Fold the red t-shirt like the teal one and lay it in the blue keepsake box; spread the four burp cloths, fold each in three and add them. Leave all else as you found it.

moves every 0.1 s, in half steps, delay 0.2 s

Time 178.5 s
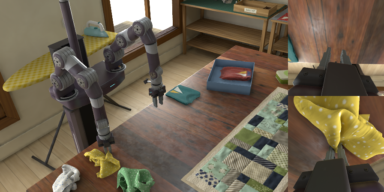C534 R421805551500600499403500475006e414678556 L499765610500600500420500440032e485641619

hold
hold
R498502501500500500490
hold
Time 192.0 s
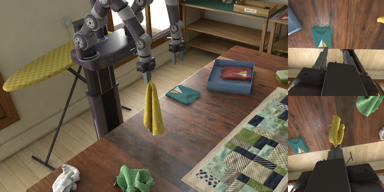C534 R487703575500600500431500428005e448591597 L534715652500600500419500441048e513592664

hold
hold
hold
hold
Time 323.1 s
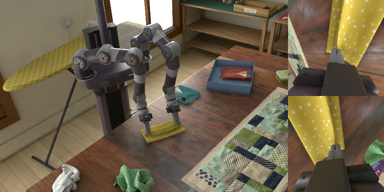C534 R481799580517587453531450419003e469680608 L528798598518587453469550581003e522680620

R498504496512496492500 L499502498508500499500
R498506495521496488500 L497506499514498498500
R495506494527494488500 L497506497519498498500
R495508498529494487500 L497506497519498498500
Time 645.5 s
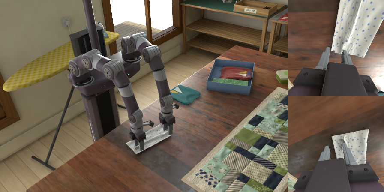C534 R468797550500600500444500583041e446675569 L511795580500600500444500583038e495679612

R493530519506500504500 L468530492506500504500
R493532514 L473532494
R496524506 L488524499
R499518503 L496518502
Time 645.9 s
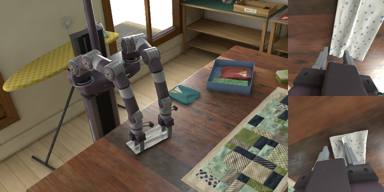C534 R467801553498600503444497583049e447679569 L507800579498600503444497583048e493684610

R499512503 L499514503
R499508503 L501510502
R499506503 L501506502
hold
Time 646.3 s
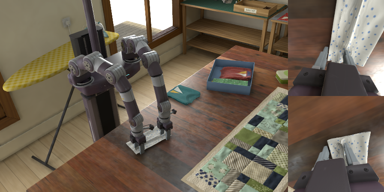C534 R466805553498600503444496583049e447683569 L507804579498600503444497583048e493687610

R500500500
hold
hold
R498500505500500500496 L496502506500500500496
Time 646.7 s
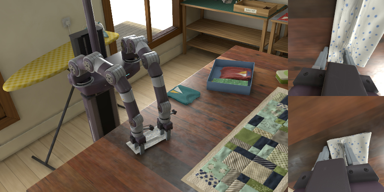C534 R466805553498600503444497583049e447683569 L507804579498600503444496583048e493687610

R495500509500500500492 L495502509500500500492
R493500510 L493502510
R494500507499500498496 L495502509499500498496
R496500506 L495502509
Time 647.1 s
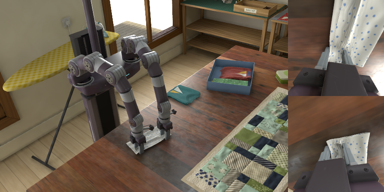C534 R466805554497600503444496583040e447683569 L506804579498600503444496582040e492687610

R496502506500500500496 L496502506500500500496
R494502507 L495502509
R494502507500500500496 L497504508500500500496
R494500507 L495502509
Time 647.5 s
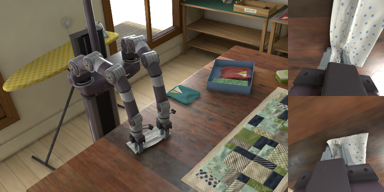C534 R466805554498600503444497583032e447682569 L506804580498600503444496582032e492686610

R494500507500500500495 L495502509500500500495
R494502507 L495502509
R496502506500500500496 L497502508500500500495
R496500506 L495502509
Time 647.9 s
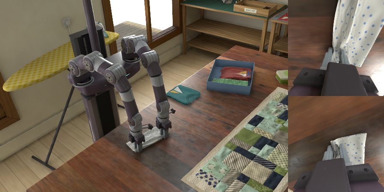C534 R465805555498600503444497583023e447682569 L505804581498600503444497582024e492686610

R496502506500500500496 L496504506500500500496
R496502506 L495504509
R496502506500500500496 L497504508500500500495
R494502507 L495504509
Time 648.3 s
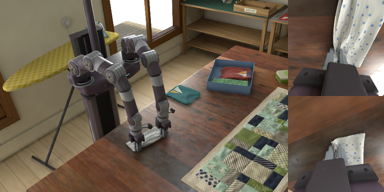C534 R464805556498600503444496583015e447682570 L505804582498600503443497582016e492685610

R494502505500500500494 L495504509500500500494
R494502507500500500494 L496504511501500502494
R493502508 L496504511
L496504511
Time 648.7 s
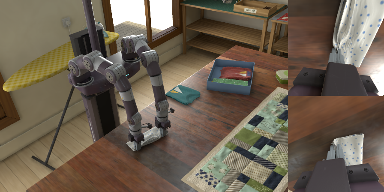C534 R464805557498600503444497583007e447681570 L504804582498600503443497582004e492685610

R495502504 L497504508500500500500
hold
hold
hold
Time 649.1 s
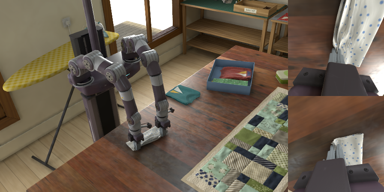C534 R463805558498600502444497582007e447681570 L504804583498600502444497583004e492685610

R493478510499502498500 L493478514499502498500
R489452516497504497500 L488454523
R488438516497504497500 L489440520497504497500
R487440519497504497500 L491440515497504497500
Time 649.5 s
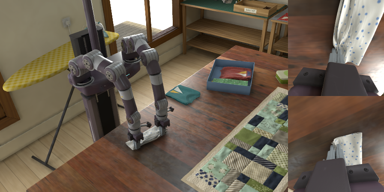C534 R463801559499600502445498583007e446676571 L502800585499600502444498583004e491679611

R487440519497506499500 L493438508497508499500
R488440516500510500500 L495440502500510500500
R485442515501514502500 L496440500500512500500
R484442518501514502500 L497442499500514500500
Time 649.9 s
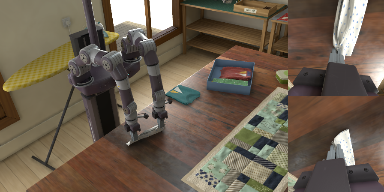C534 R460790562501600499448501585007e445666574 L501789587500600499448500585004e489670613

R485444520500512500500 L496444500502514499500
R485448520500514500500 L497448499502514499500
R488454523500520500500 L500452500500520500500
R494458527501526502500 L505456502500526500500
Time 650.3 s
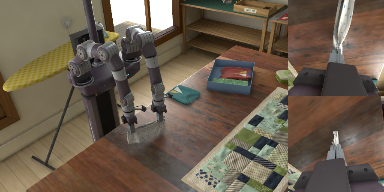C534 R457777566501600500457501590007e440652579 L500775586500600500458500591004e487657617

R502460534503530501500 L512460501500530500500
R507460541502530499500 L518462501500530500500
R514462546500530500500 L522462501500530500500
R518466551500530500500 L527462501500530500500
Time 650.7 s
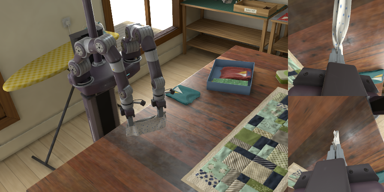C534 R457768572501600500476500597007e437644585 L503767586500600499477501597004e487651621

R524468557500532500500 L531466501502530499500
R530468561502532499500 L536470502502530499500
R534472566503530501500 L540472502500530500500
R535476563503528501500 L540476502500528500500
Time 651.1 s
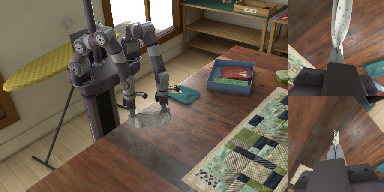C534 R462761584500600499499501600007e438639595 L509760586500600500499500600004e489648624

R523486542502518499500 L525486502499518498500
R507494516
L497498499
hold
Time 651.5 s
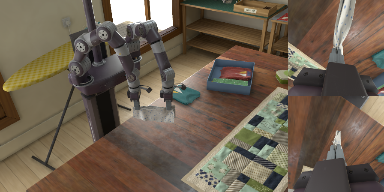C534 R467758592500600500512500599007e439637602 L515757587500600500512500599004e492647625

hold
hold
hold
hold
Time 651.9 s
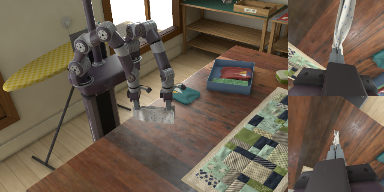C534 R467758592500600500512500599007e439637601 L515757586500600500512500599004e492647625

hold
hold
hold
hold
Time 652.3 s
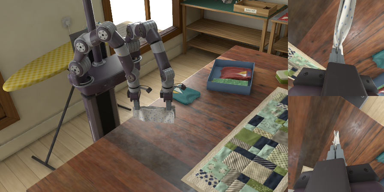C534 R467758592500600500512500599007e439637601 L515757586500600500512500599004e492647625

hold
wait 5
B499503499
B499508499
B498514498
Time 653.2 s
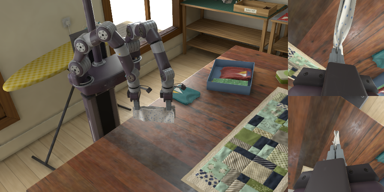C534 R467758592500600500512500599007e439637602 L515757586500600500512500599004e492647625

B497519497
B496525495
B496529495
B495534494
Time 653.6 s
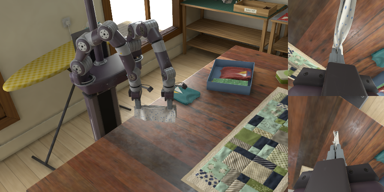C534 R471758596500600500512500599007e443637607 L518757590500600500513500599004e497647630

B494539493
B494544492
B493547492
B492551491
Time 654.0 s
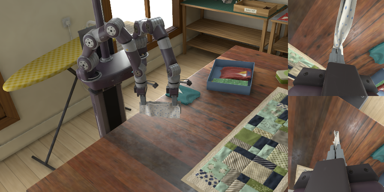C534 R479758607500600500514500599007e453637619 L527757600500600500515500599004e507647641

B492556490
B492560490
B491563489
B490565489
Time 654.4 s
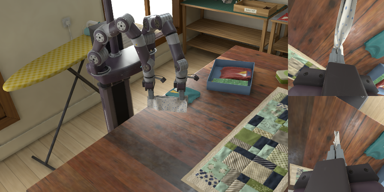C534 R493758622500600500517500599007e467637635 L540757614500600500517500598004e521647656

B490568488
B490571488
B490572487
B490574487
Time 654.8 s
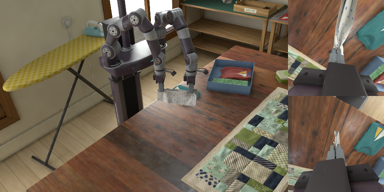C534 R510758640500600500520500598007e485637655 L557757631500600500521500598004e540647674

B489575487
B489577487
B489577486
B490576486
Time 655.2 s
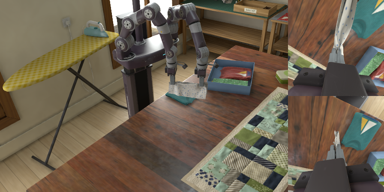C534 R530758660500600500524500597007e506637676 L577757649500600500524500597004e562647693

B489577486
B489575487
B489575487
B490574487
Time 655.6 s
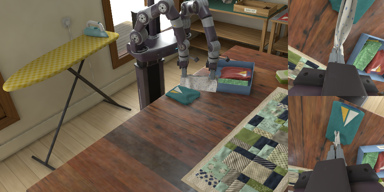C534 R552758680500600500528500596007e528637696 L598757667500600500528500596004e584647711

B490571488
B490570488
B490566488
R496498502500502500500 B491564489
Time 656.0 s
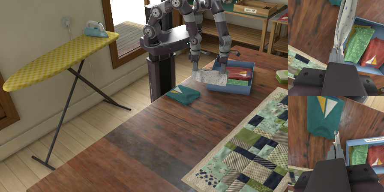C534 R574758698500600500531500595007e550637715 L619757683500600500532500595004e607647727

B491561490
B492559490
B492554490
B493550491
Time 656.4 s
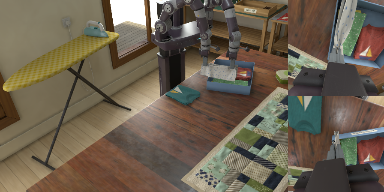C534 R593758713500600500535500594007e569637731 L637757697500600500535500594004e626647741

B493546492
B494542493
B494537493
B495532494
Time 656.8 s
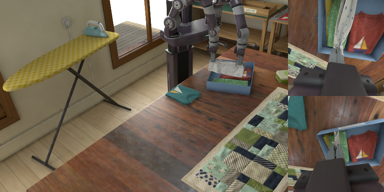C534 R606758723500600500537500593007e581637739 L651757706500600500537500593004e638647749

B496527495
B497522496
B498517497
B498512498
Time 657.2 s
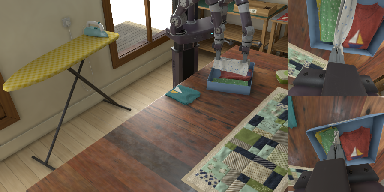C534 R617758731500600500539500592007e593637748 L661757713500600500539500592004e650647757

hold
hold
hold
hold
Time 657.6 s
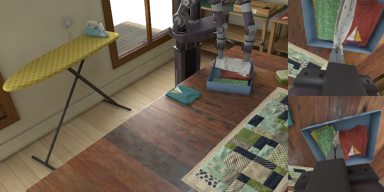C534 R620758734500600500539500592007e595637750 L664757715500600500539500592004e653647758

hold
hold
hold
hold
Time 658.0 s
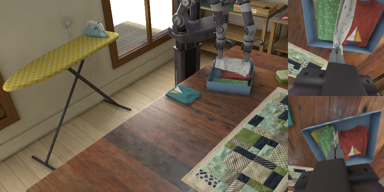C534 R620758733500600500539500592007e595637750 L664757714500600500539500592004e653647758

hold
hold
hold
hold
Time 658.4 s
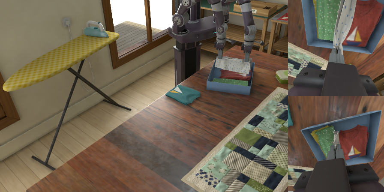C534 R620758733500600500539500592007e595637750 L664757715500600500539500592004e653647758

hold
hold
R501526508 L504516514
R503554512500498500500 L509534525500498500500
R503564512500496500500 L509544525500496500500
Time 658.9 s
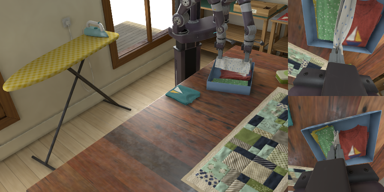C534 R620758733500600500539500592007e595637750 L664757714500600500539500592004e653647758

R504560509 L505542515
R501554506499498498500 L502540510500498500500
R496548502499498498500 L499538503500498500500
R494542492500498500500 L495538494
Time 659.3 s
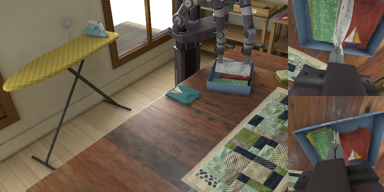C534 R621770735500600500538500593007e602646747 L666765718500600500538500593004e655651756

R489538481 L489536481
R489534474 L488534473
R488530473 L487532471
R487524475 L485528472
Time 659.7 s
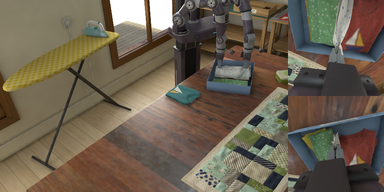C534 R620780733500600501536500593007e605656742 L665775716499600500537500593004e655660752

R488522477 L486526473
R489522476 L486526473
R489522476 L487526471
R489520476 L487526471
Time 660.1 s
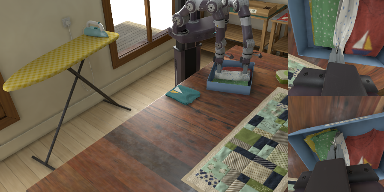C534 R618786727500600501536499593007e604661737 L662781710500600501537500593004e653668748

R489520476 L488526473
R488520477 L488524473
R488518479 L488522473
R490518478 L486522473
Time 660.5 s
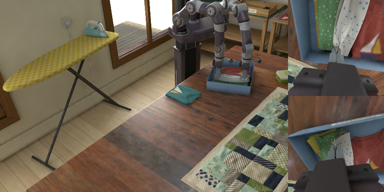C534 R616791722500600501536499593007e603666732 L660787703500600501537500593004e651676745

R490516478 L489522474
R490514478 L489524474
R491514480 L488522473
R490514483 L487520475
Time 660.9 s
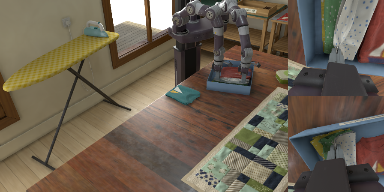C534 R614795717500600501536499593007e601670728 L657792697500600501537500593004e650684742

R491512484 L489518481
R493510490 L492516488
R497508493 L496512491
R498508495498500501500 L498510495
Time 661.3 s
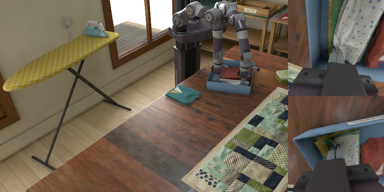C534 R612798713500600501536499593007e600673726 L655797692500600501537500593004e648692741

R497508499 L499508498
R498504501
hold
hold
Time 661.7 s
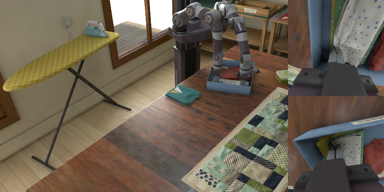C534 R611800712500600500536500593007e600674725 L655799691500600500537500593004e648695741

R500504500 L499502503
R500508500 L499506503
R498506501 L498508501
R498504501500500500507 L500506500500500500510
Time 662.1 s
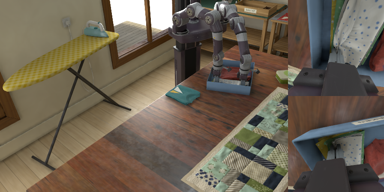C534 R611801712500600500536500593007e600675725 L655799691500600500537500593004e648695741

R498502496 L500504500
R498500495500500500513 L498502496500500500508
R497498493 L496500495
R497498493499500498506 L497500497500500500503
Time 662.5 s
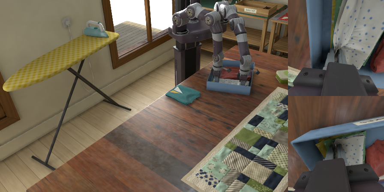C534 R611802711500600500536500593020e600676724 L655800690500600500537500593017e648697741

R497498493 L497500499
R498498495500500500506 L497498499500500500503
R496498495 L497498499
R496498495500500500505 L497498499500500500503
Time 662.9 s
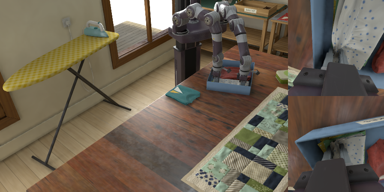C534 R611802709500600500536500593032e599676723 L654800689500600500537500593023e647698741

R498498495 L499498498
R498496496 L499498498
R499486498 L497486499
R497474499 L498472501
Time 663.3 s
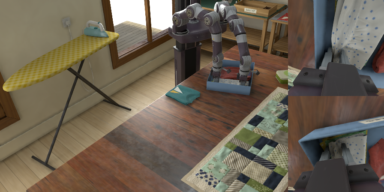C534 R610802708500600500536500593037e598676723 L654800688500600500537500593026e647699741

R498464501 L498464501
R500462504 L499462503
R500460504 L500458504
R499456503 L502454504
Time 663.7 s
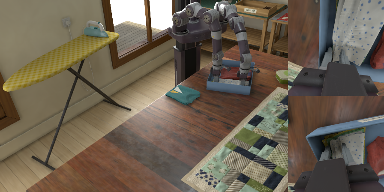C534 R610795708500600500536500593037e597670724 L654794688500600500537500593026e647692741

R501448502 L502448504
R500440504 L499440503
R500432504 L499430503
R500432504 L499430503
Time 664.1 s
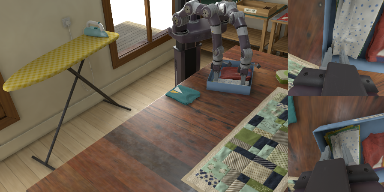C534 R610785708500600500536500593037e595661726 L654784689500600500537500593026e647682742

R499454503 L501454502
hold
L501498502
hold
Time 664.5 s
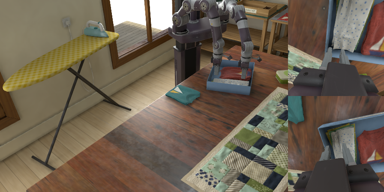C534 R610775709500600500536500593037e593653729 L654774689500600500537500593026e647675743

hold
hold
hold
L497498503
